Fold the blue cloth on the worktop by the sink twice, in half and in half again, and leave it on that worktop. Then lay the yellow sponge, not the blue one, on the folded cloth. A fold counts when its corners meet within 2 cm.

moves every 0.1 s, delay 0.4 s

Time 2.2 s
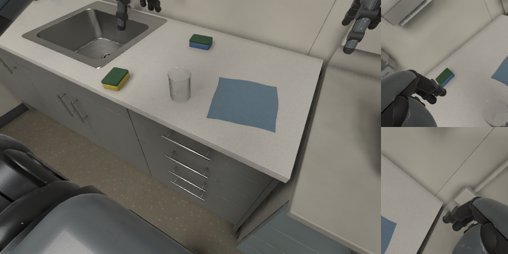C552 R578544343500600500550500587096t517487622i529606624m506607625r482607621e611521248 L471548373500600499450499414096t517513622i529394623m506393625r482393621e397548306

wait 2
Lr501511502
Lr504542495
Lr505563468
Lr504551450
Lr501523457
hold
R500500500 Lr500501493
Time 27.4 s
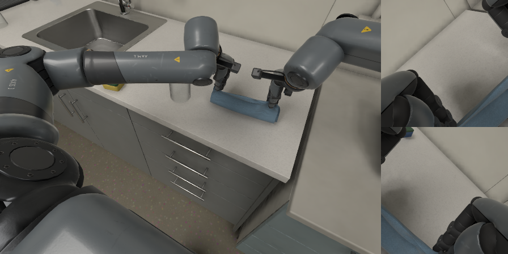C552 R560599353500600500531500595000t516537625i524550625m506549625r486543556e604526260 L524600371499600500446499416000t515460624i523454623m506450625r486457556e422557328

R500500500501501500500 L500499499502500499500
R499504499505500498500 L499504499505500497500
R498508496510500496500 L498508498509500494500
R497510494513500495500 L497510495512500492500
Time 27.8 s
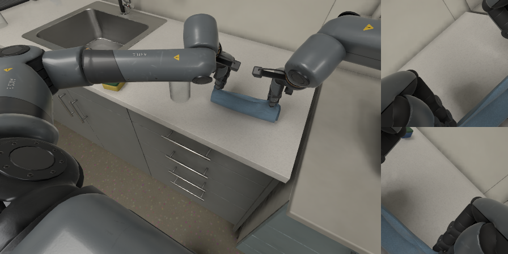C552 R560598353500600500531500595000t516537625i524550625m506549625r486543556e604526260 L525599371500600500445500416000t515460624i523454623m506450625r486457556e422556328

R496512490515500495500 L495512490513500491500e482507486
R493514485516500495500 L493514485514500491500
R492515482515500495500 L492514481513500491500
R490514481513500495500 L491514480512500492500
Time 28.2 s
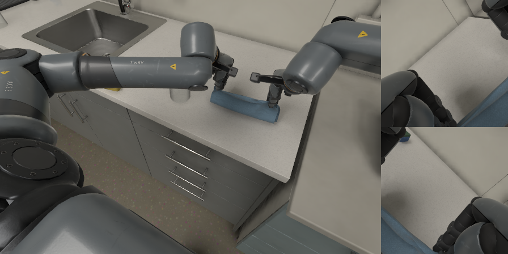C552 R560600352504599510532489594000t516537625i524550625m506549625r486543556e604525258 L524601371506599510445512417000t515460624i523454623m506450625r486457556e417559324

R490513481512500496500 L490514481510500493500
R491512482510500497500 L491513482508500494500
R492510485507500498500 L493511485506500496500
R494509488505500498500 L495508488505500497500
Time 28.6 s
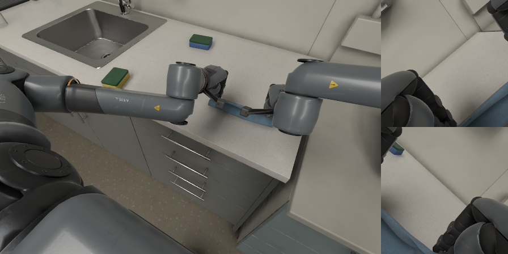C552 R557606347511594533530465589000t516537625i524550625m506549625r486543556e606528258 L522607365519594529449535422000t515460624i523454623m506450625r486457556e409564316

R496506492504500498500 L496506492504500498500
R498503496
hold
hold
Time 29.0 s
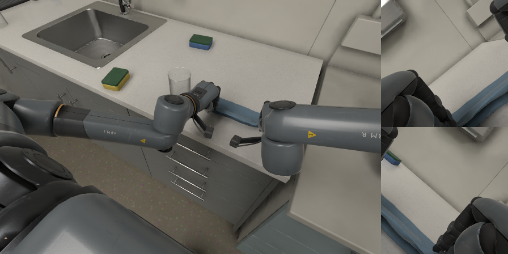C552 R554611340515588545528453584000t516537625i524550625m506549625r486543556e606533260 L518612357526588540452548426000t515460624i523454623m506450625r486457556e404568310

R502494503496501501500 L502494504496501502500
R503487507492502503500 L504487508493502505500
R504482510489503504500 L505482513490503507500
R505480512487504505500 L507480516488504508500
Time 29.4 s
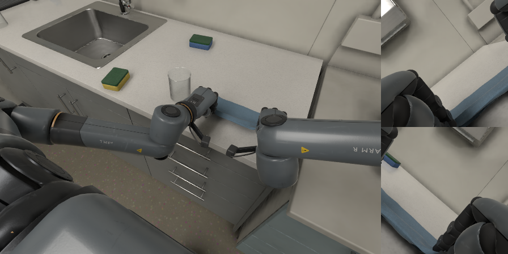C552 R553612338516587547527450582000t516537625i524550625m506549625r486543556e606534260 L517613356528586542452550428000t515460624i523454623m506450624r486457556e404569309

R506479514486504506500 L509479518488504509500
R507480515486504506500 L510480519488504509500
R510483516486504506500 L511483520488503509500e520481520
R511485517486503506500 L512485520488503510500e525487521
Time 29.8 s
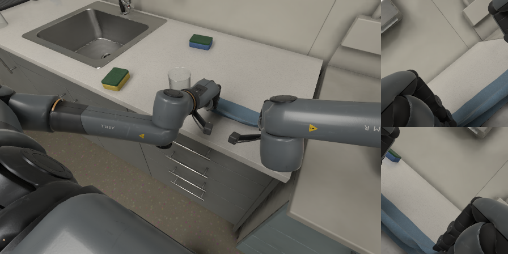C552 R554606341514593535532462587000t516537625i524550625m506549625r486543556e605527259 L519607360522593530446537424000t515460624i523454623m506450625r486457556e407560315

R511488517487502506500 L512488519489502509500e526494519
R510490516490501505500 L512491517491501507500
R508494514492500504500 L509493514493500506500
R507495511494500503500 L507494510494500504500
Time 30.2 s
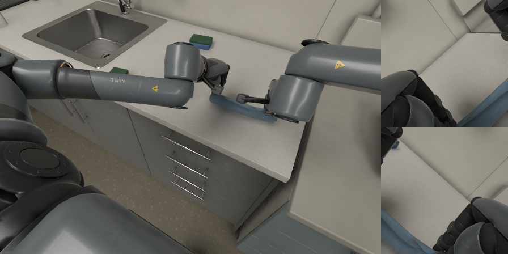C552 R558598347506599514540485590000t516537625i524550625m506549625r486543556e604524259 L523599368510599512438515423000t514460624i523454623m506450625r486457556e416552324

R504498505497500502500 L504497505497500502500
hold
hold
hold
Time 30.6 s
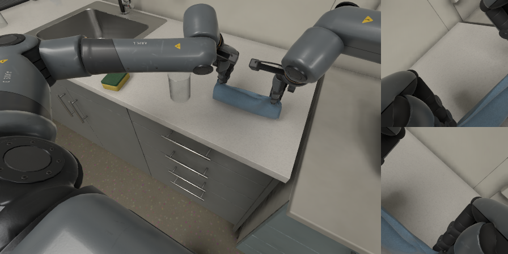C552 R561595354499600499542502591000t516537625i524550625m506549625r486543556e602526261 L528595375499600498436498423000t514459624i523454623m506450625r486457556e426551330

hold
R501502502499500500500 L501503502500500501500
R502505503 L501506503
R499511498503500498500 L498511499503499498500
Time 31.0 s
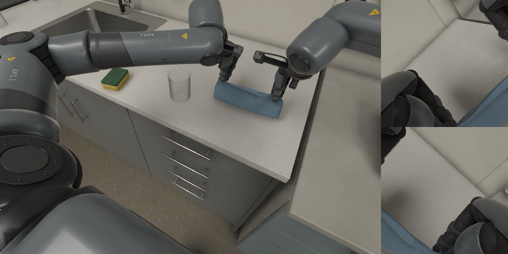C552 R562594354498600497542503591000t516537625i524550625m506549625r486543556e603526261 L528595375498600497436496423000t514459624i523454623m506450625r486457556e426552331

R495516491507500496500 L494516492506499495500
R491515487506500497500e501496498 L492516486505500495500
R491513487504500498500 L491514485504500497500
R492514487504500498500 L492515487504500497500
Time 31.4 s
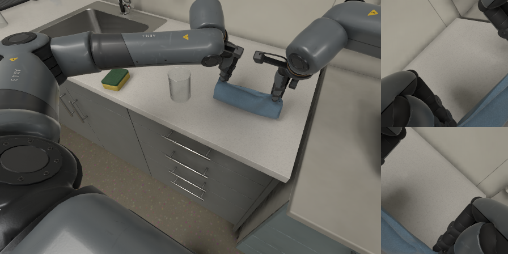C552 R562596355499600497542503591000t516537625i524550625m506549625r486543556e602527261 L528597376498600498436497423000t514459624i523454623m506450625r486457556e426553330

R492516486506500497500 L492516488505500496500
R491516485510500495500 L491515486508500493500
R489515483514500493500 L489514484512500490500
R488514481516500493500 L488515482514500488500
